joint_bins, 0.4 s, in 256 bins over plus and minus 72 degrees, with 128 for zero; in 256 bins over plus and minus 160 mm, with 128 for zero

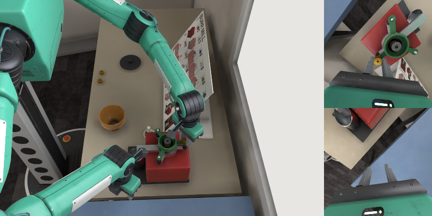R joints 66 83 -104 127 -118 63 -3, 352 -407 922, 0 -1 -100, 81 -58 0, 41. L joints 63 -16 -82 53 -120 86 106, 564 -220 930, -1 0 -100, -62 79 0, 23. Torso joints 781. Base. Camera 457 -802 1887, 2 61 -79, 100 -3 0

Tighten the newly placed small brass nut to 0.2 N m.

128 128 128 128 128 128 128 94 132 128 121 128 137 124 46 17 128 128 128 128
